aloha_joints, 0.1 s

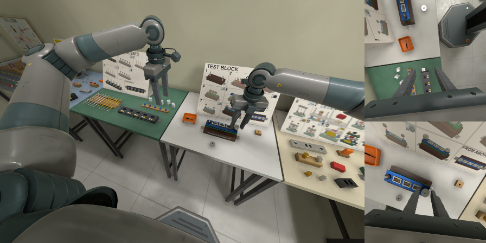R joints 94 27 -93 100 -87 88 -121, 600 -88 866, 0 0 -100, 24 -97 0, 37. L joints 100 51 -82 112 102 -102 -29, 545 281 978, 0 0 -100, -100 1 0, 63. Torso joints 593. Camera 131 29 1319, 65 24 -73, 35 -94 0
[1.741, 0.897, -1.432, 1.948, 1.772, -1.782, -0.504, 0.49, 1.638, 0.464, -1.616, 1.745, -1.518, 1.543, -2.105, 0.29, 0.593]

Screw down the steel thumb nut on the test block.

[1.743, 0.896, -1.431, 1.947, 1.774, -1.783, -0.504, 0.49, 1.646, 0.463, -1.625, 1.743, -1.511, 1.536, -2.195, 0.14, 0.592]
